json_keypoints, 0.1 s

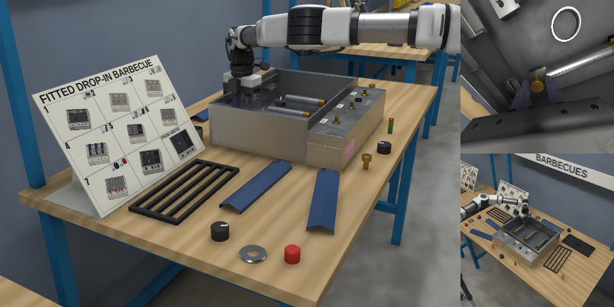R 876 -160 80, -1 0 -100, -98 19 1, 32. Base. Camera 251 972 543, 46 -78 -42, -86 -50 -2
{"arm": {"points": [877.2, -160.3, 200.2, 901.5, -165.1, 80.0, 850.9, -155.4, 80.4]}, "base": [0.0, 0.0, 0.000]}

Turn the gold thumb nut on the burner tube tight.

{"arm": {"points": [876.6, -160.0, 200.0, 900.7, -152.2, 79.9, 851.6, -167.8, 80.1]}}
